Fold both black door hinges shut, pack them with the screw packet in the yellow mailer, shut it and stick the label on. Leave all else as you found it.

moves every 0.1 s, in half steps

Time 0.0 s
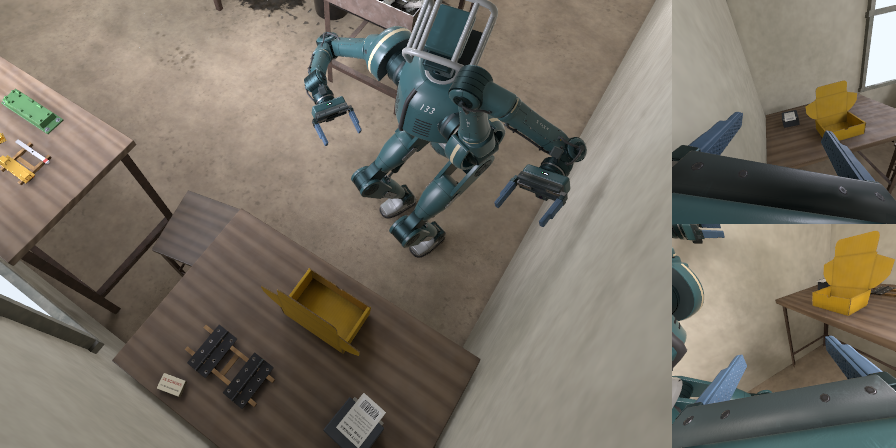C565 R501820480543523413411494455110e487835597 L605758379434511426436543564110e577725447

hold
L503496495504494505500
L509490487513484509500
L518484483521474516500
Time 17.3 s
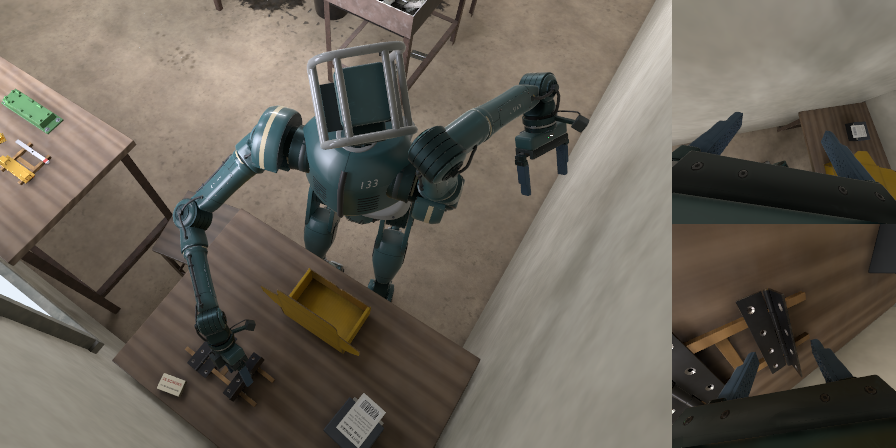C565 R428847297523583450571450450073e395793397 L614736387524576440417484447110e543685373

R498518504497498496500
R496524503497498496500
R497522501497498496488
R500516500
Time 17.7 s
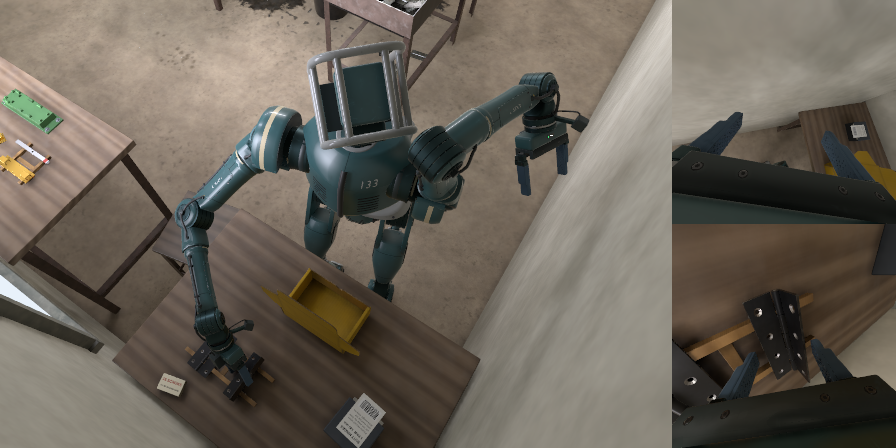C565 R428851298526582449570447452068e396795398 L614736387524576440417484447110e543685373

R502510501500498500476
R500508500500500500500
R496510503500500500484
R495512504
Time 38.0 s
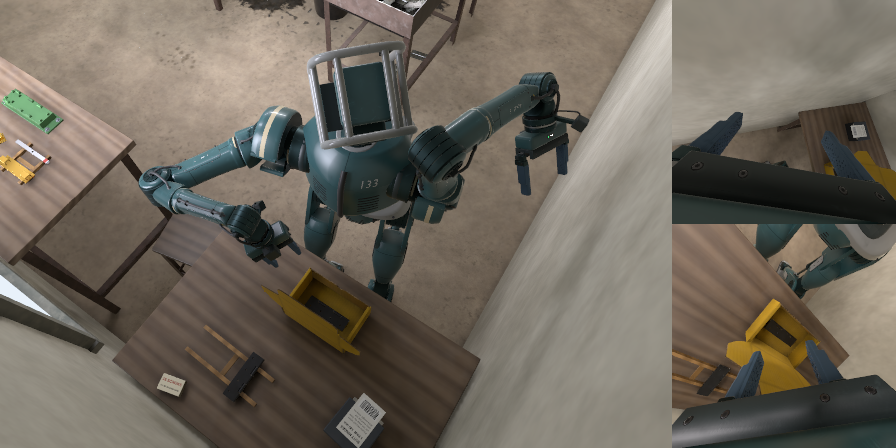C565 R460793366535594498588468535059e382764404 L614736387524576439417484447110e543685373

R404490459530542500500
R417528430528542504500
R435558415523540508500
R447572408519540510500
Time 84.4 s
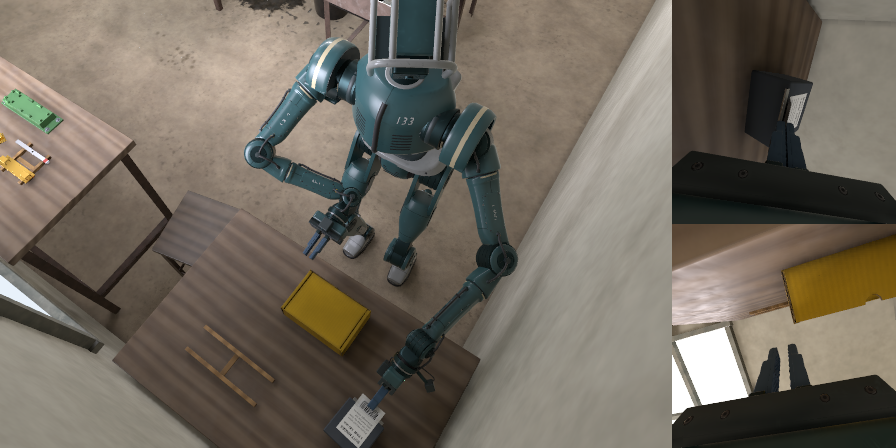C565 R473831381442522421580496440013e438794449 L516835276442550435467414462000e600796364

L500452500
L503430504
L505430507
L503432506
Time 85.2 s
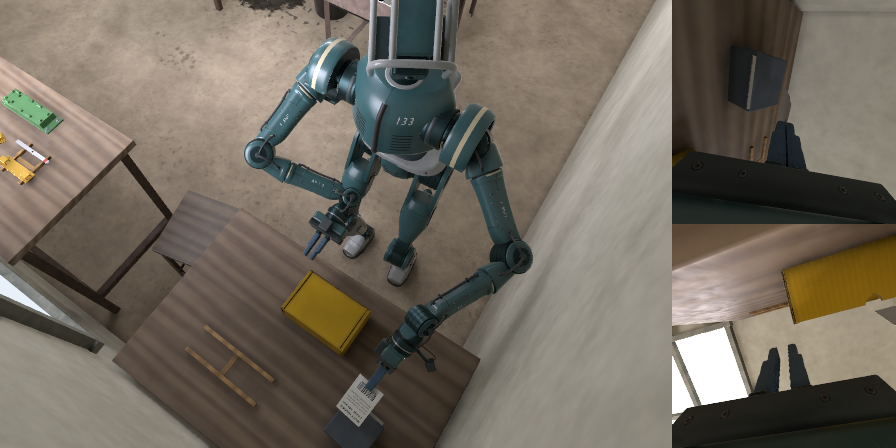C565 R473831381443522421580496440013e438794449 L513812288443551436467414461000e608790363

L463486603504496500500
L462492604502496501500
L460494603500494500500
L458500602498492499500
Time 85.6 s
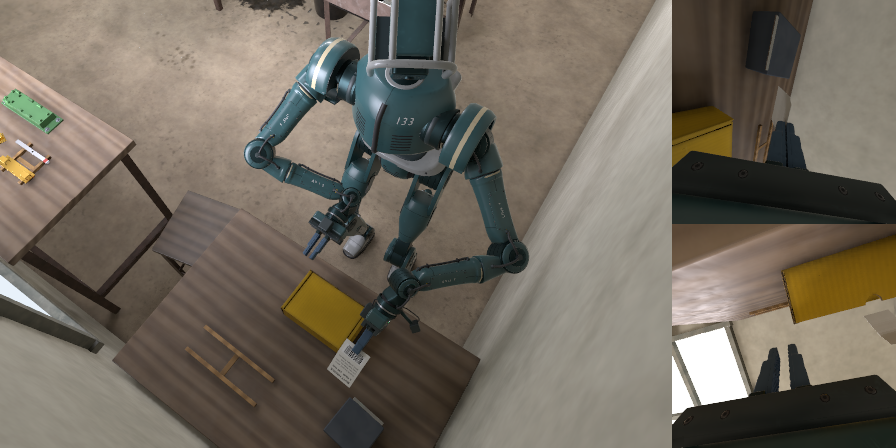C565 R473831381442522421580496440013e438794449 L505810310445552434469414459000e607795366

L458504602498492499500
L458508602497492501500
L458512602497494501500
L459518601498496499500
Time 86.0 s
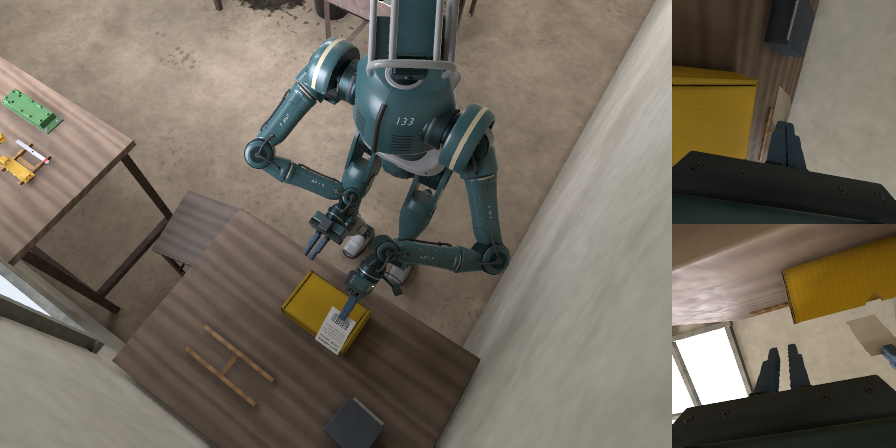C565 R473831381442522421580496440013e438794449 L496812332449550430471414459000e599803369

L461520597498496499500
L466520579
L477518556500498500500
L487512527
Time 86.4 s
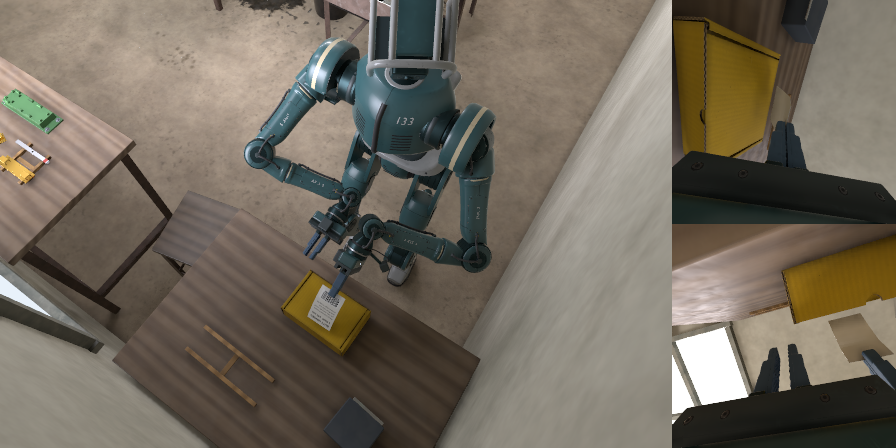C565 R473831381442522421580496440013e438794449 L490816347450550429472413459000e589811374

L494504511
hold
L500500500
hold
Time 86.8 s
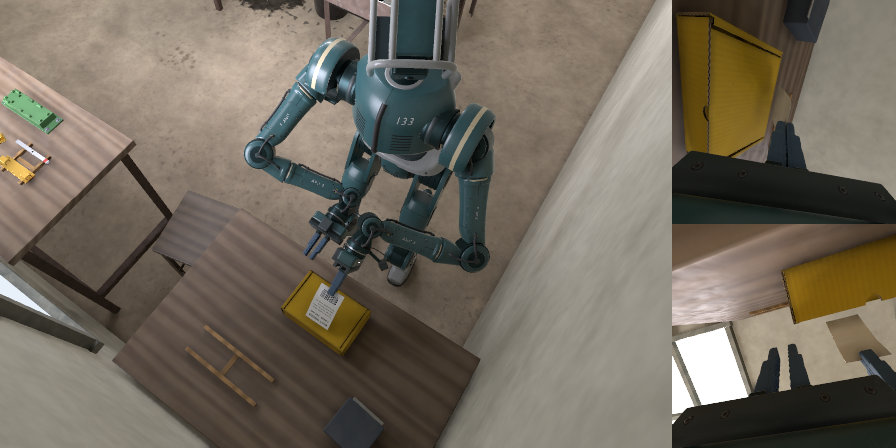C565 R473831381443522421580496440013e438794449 L490816347450550429472413459000e588811374

hold
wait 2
L501502498
hold
hold
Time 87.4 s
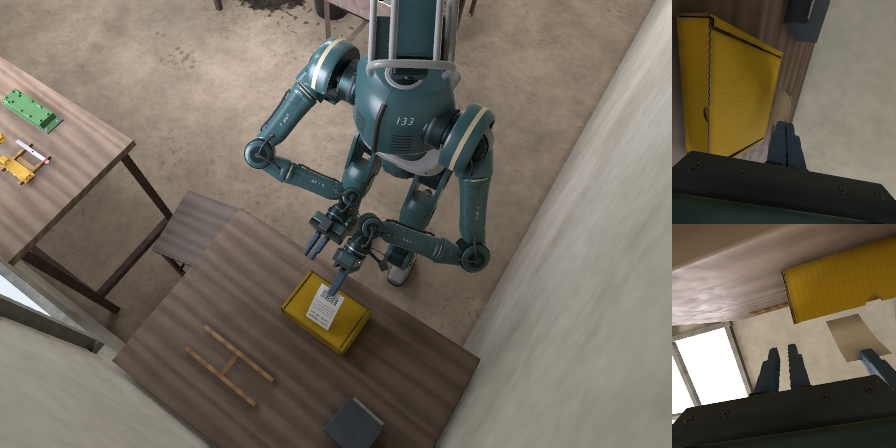C565 R473831381443522421580496440013e438794449 L490816347450550429471413459000e588811374

hold
L499518502500502500500
L499538502500504500500
L503544504
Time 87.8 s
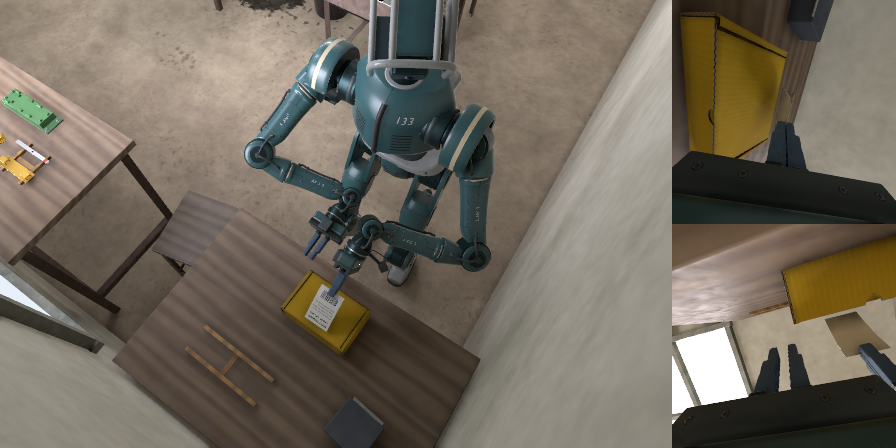C565 R473831381443522421580496440013e438794449 L490820348449550430471413459000e590812375

L507540508500502500500
L507536513
L507534513
L507532508
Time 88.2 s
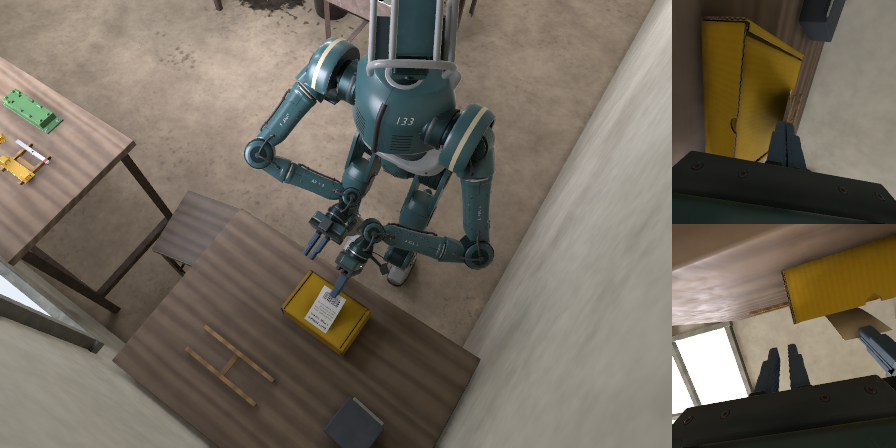C565 R473831381443522421580496440013e438794449 L491828350449550430470413460000e593814378

L507530508
L505528507
L503524506
L503516504
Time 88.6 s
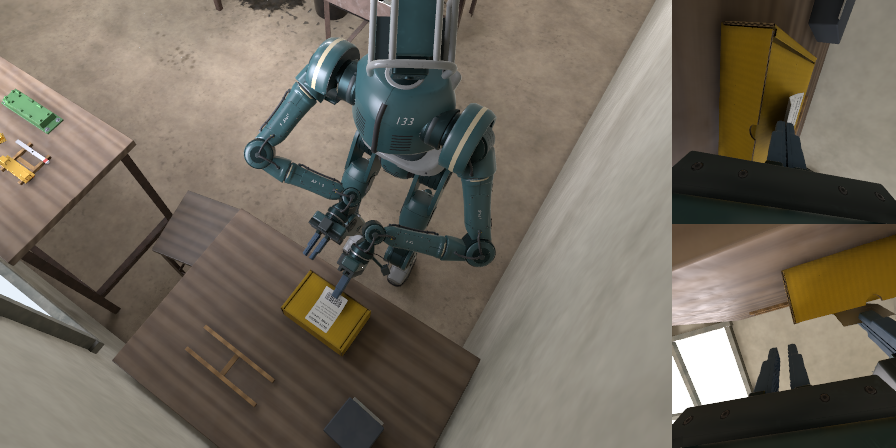C565 R473831381443522421580496440013e438794449 L492834351449550430471413460000e595816380

hold
hold
hold
L498494499500500500514
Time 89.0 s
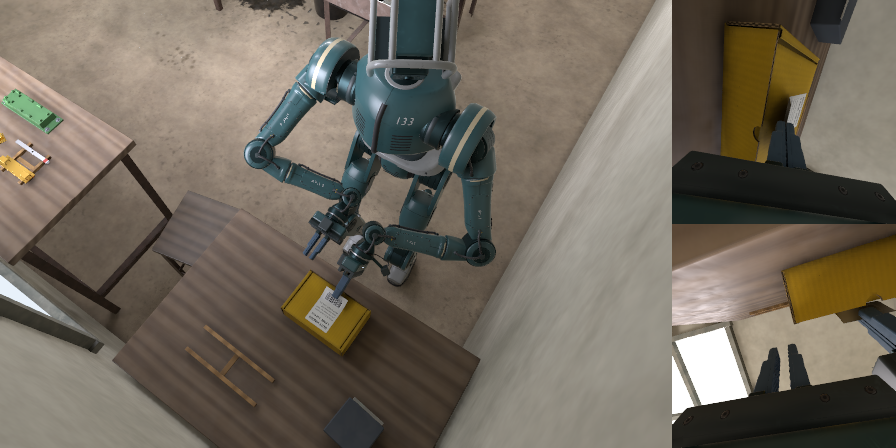C565 R473831381443522421580496440013e438794449 L492835351449550430471413460000e595816380

L500488500
L514484517
L527482538e520496502
L532472542
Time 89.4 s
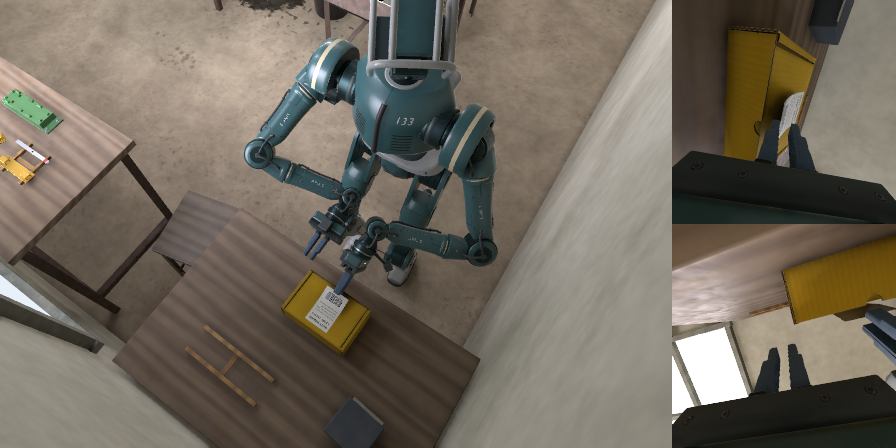C565 R473831381443522421580496440013e438794449 L495832355449550430471413460014e597816380

L525462534504500497500
L508468511515500490500
L491480488527500480500
L480494473535500473500
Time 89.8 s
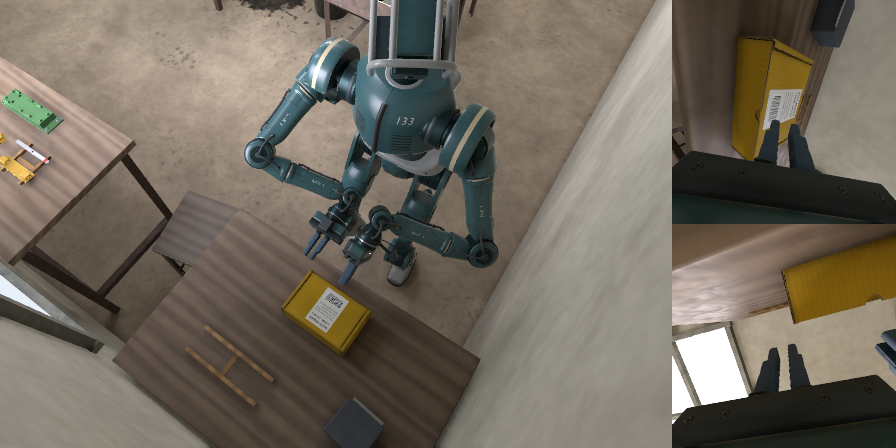C565 R473831381442522421580496440013e438794449 L497825358453560436465420452014e594814378

L479502472540500472500
L479504472541500470500
L480504473541500470500
L481502476538500473500
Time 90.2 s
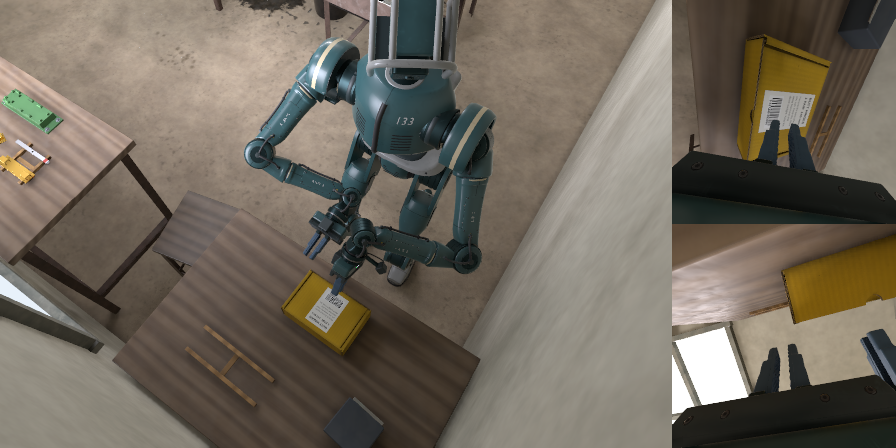C565 R473831381442522421580496440013e438794449 L493826351469585457450447432014e580808372

L486500483529500479500
L491500491517500489500
hold
hold
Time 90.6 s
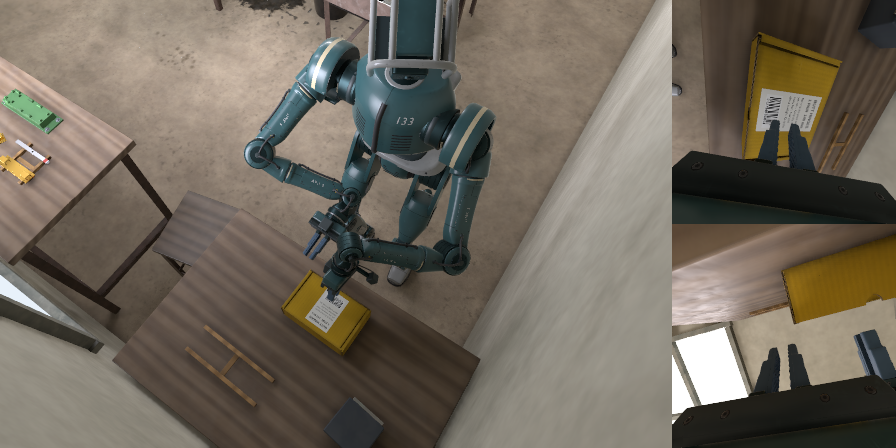C565 R473831381442522421580496440013e438794449 L491826349478593470445463425014e572805370

hold
L499522497
L497542494
L497548494
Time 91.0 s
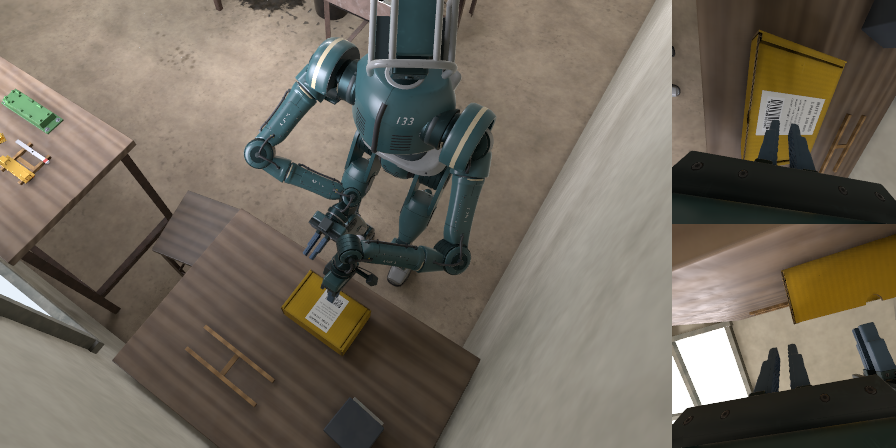C565 R473831381443522421580496440013e438794449 L490831348478593470445462425014e573806371

L498540495
L499532497
L498526499
hold
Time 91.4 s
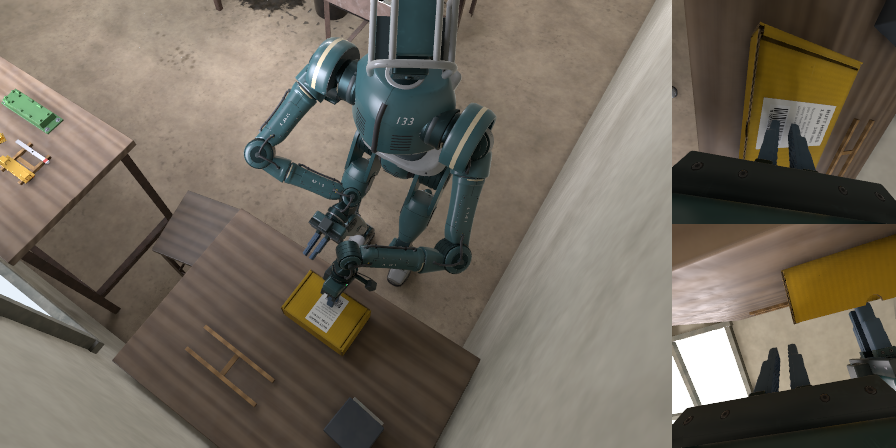C565 R473831381443522421580496440013e438794449 L490837348478593469445462425014e574808372

L500510500
hold
hold
L500498500
L498488499
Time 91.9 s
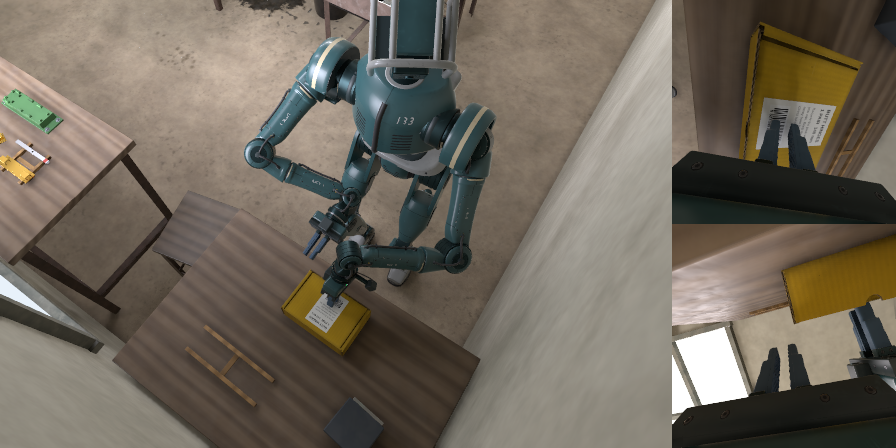C565 R473831381442522421580496440013e438794449 L490837348478593469445462425014e574808372

L489484487
L480486473
L475496466
L475504466
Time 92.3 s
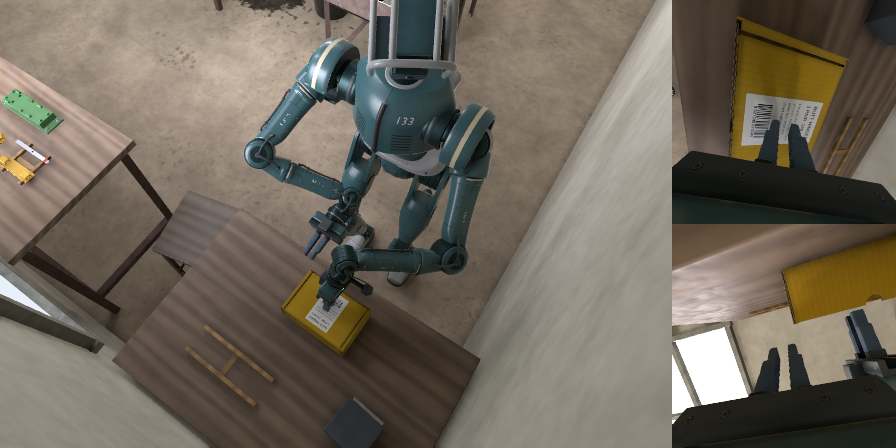C565 R473831381442522421580496440013e438794449 L487835343478593470445463425014e571806371

L483514477
L493518492
L498504499
L498488499
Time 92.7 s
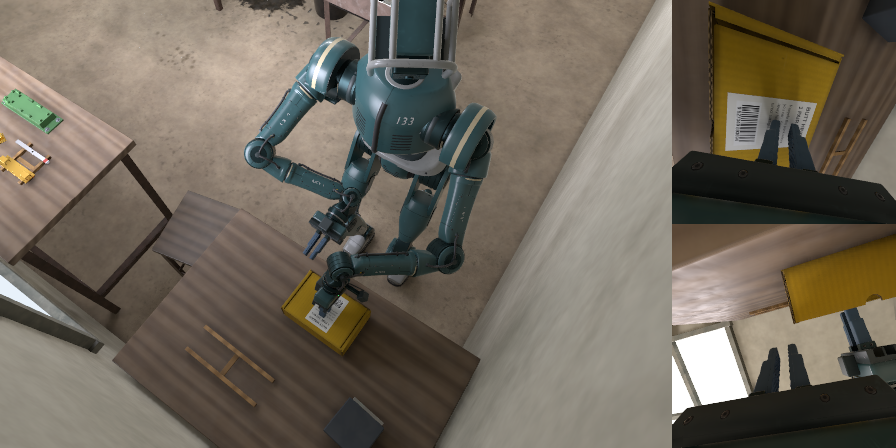C565 R474831381443522421580496440013e438794449 L484837340478593470445462425014e569805370

L490486485
L479488472
L473496465
L477504467
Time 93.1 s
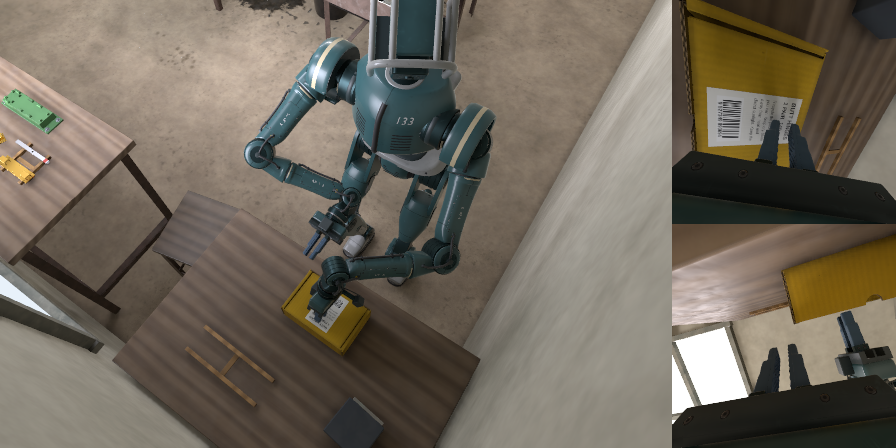C565 R473831381442522421580496440013e438794449 L481835335478593470445462425014e564802369

L485514478
L495520493
L498514499
hold
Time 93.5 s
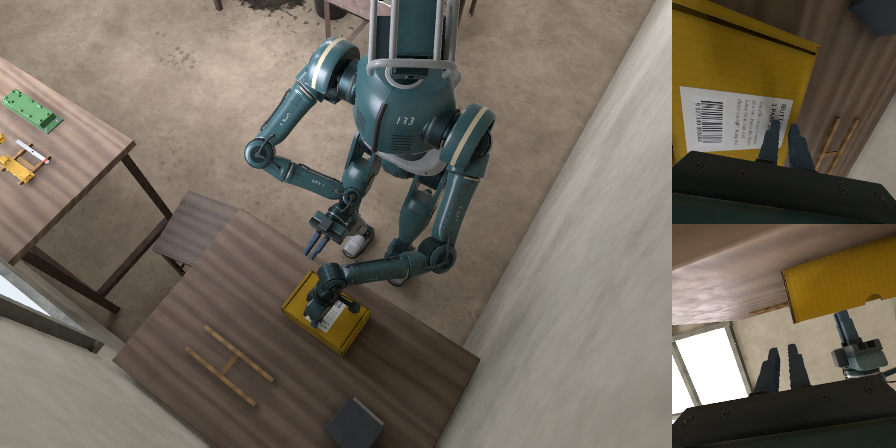C565 R474831381443522421580496440013e438794449 L479836332478592469445462425014e562801370

hold
R497500501501498498513 L501490503
R494496503502496496527 L503470504
R486488509502492496500 L505448507
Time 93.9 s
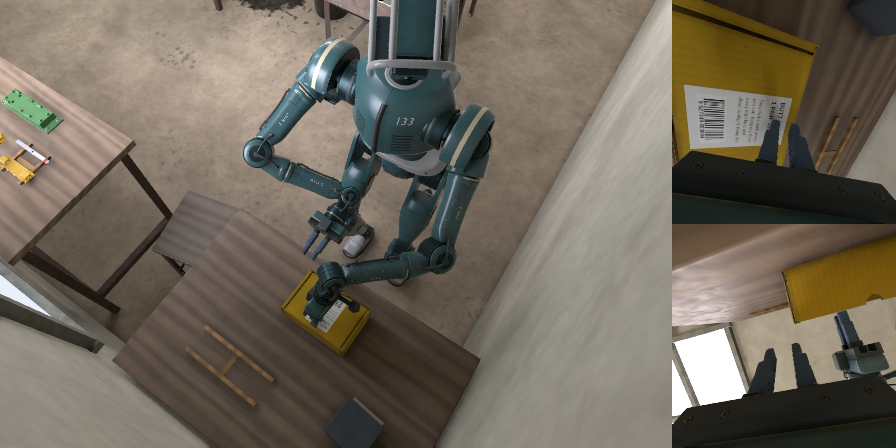C565 R473831382444523421581496442027e437793450 L479834333478593469445462425014e562800369

R482484513503490495526 L509442512500500500512
R478482515503492495500 L511456508
R475480516502496496525 L514476503500500500524
R472480519500502500500 L521488502
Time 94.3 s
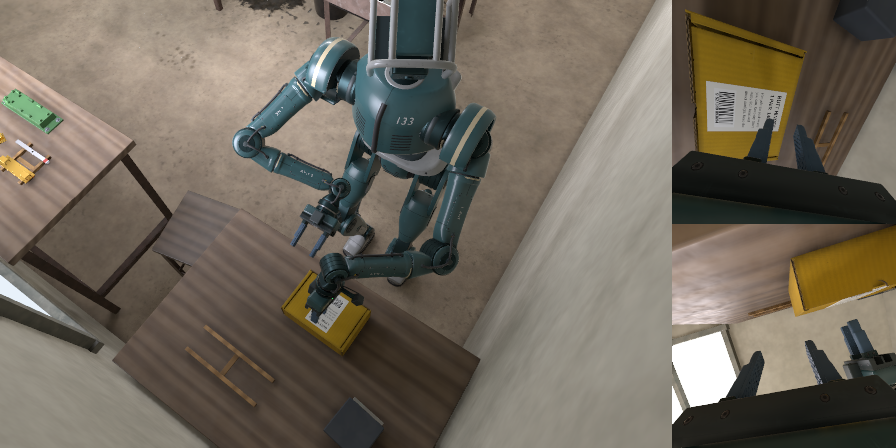C565 R468827385449526418584494446062e430788456 L481825334478592469445462425034e563798367

R469476520498506504500e481482515 L528486504502500501520
R468474521496510507500e485484510 L535482503
R471476521496510507500e487488511 L542478502500500500522
R482486513 L546476504
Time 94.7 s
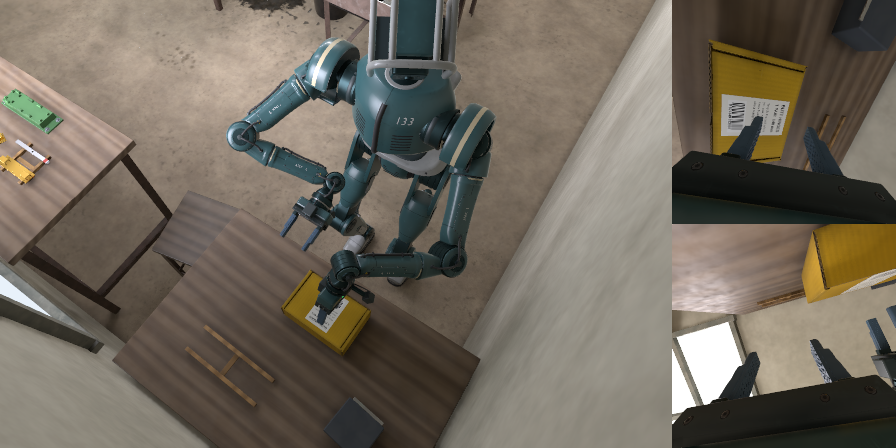C565 R462822389444523420581496442070e426785459 L488821335477592470446462425063e570799366

L547476505
R500500500 L547476505
L545480506501500498500
L529488502
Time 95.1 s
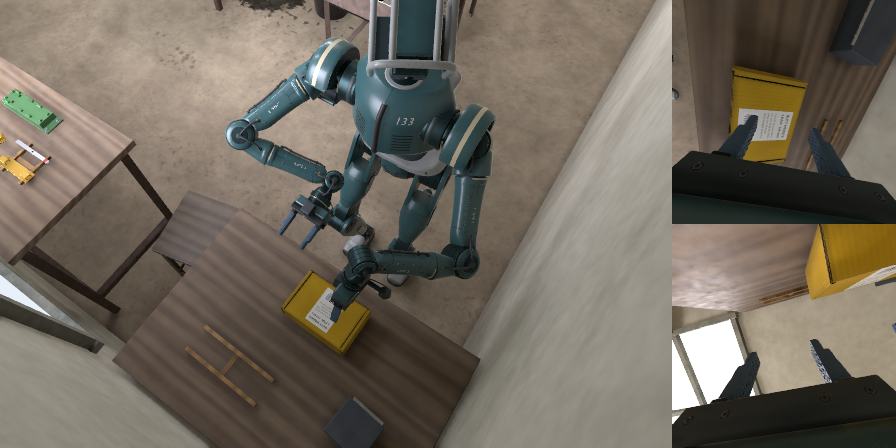C565 R461821390443522421581496441070e426785459 L498816336477593470445462425071e578799364

L511496501
hold
hold
hold
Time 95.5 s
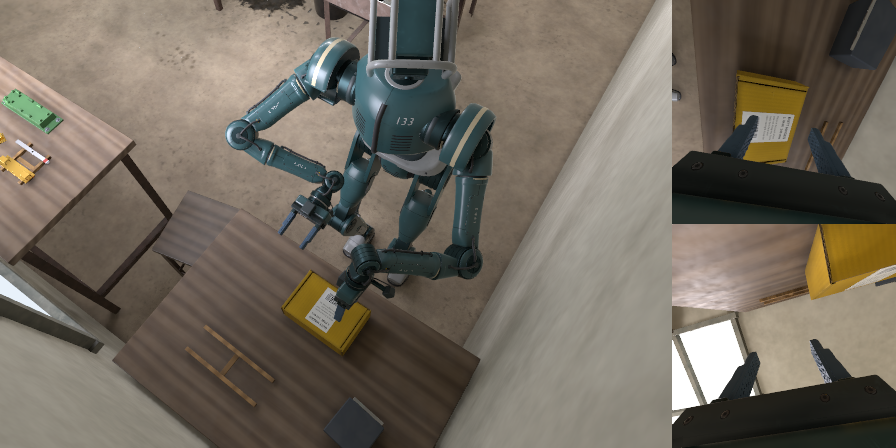C565 R461821390443522421581496441070e426785459 L500815336478593470445463425071e579799364

hold
hold
hold
hold
